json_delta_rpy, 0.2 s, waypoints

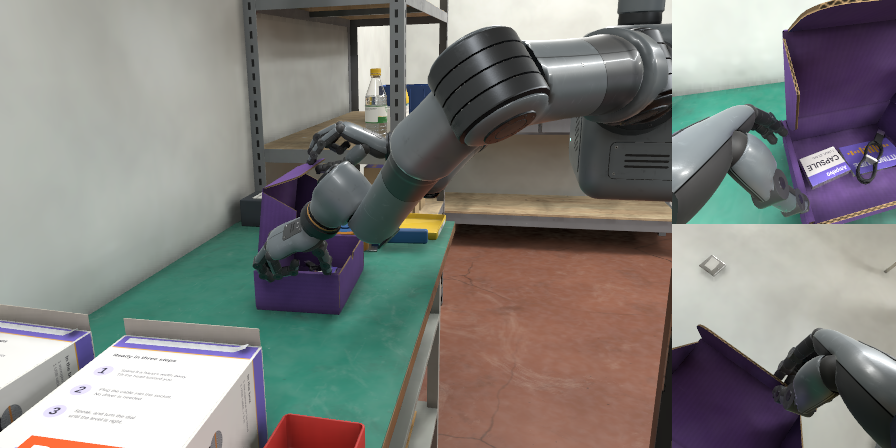R 587 -26 1003, 81 17 -56, 55 12 83, 6, tips 16 36 122, 24 58 125, 6 58 124, -14 42 56. L 573 143 846, 5 -51 -86, -98 -18 5, 82, tips 17 3 123, 28 -95 125, 6 -95 124, -13 -40 67. Base. Camera 209 1071 1199, 29 -92 -27, -96 -29 -3

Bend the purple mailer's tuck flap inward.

{"right": {"position": {"x": -6.5, "y": -1.0, "z": 21.0}, "rotation": {"roll": -1.9, "pitch": 9.3, "yaw": -0.2}, "grip": 0.31, "thumb": {"thumb_x": 0.0, "thumb_y": -15.2, "thumb_z": 1.0}, "index": {"index_x": 1.5, "index_y": 15.9, "index_z": -1.0}, "middle": {"middle_x": 0.0, "middle_y": 14.3, "middle_z": 0.0}, "ring": {"ring_x": 0.0, "ring_y": -1.6, "ring_z": 5.6}}, "left": {"position": {"x": -0.8, "y": -2.8, "z": -6.1}, "rotation": {"roll": 0.3, "pitch": -0.2, "yaw": 0.0}, "grip": 0.84, "thumb": {"thumb_x": -0.8, "thumb_y": -0.5, "thumb_z": 0.5}, "index": {"index_x": -0.1, "index_y": 0.1, "index_z": 0.0}, "middle": {"middle_x": 0.0, "middle_y": -0.2, "middle_z": 0.0}, "ring": {"ring_x": -0.2, "ring_y": 0.0, "ring_z": 0.1}}}
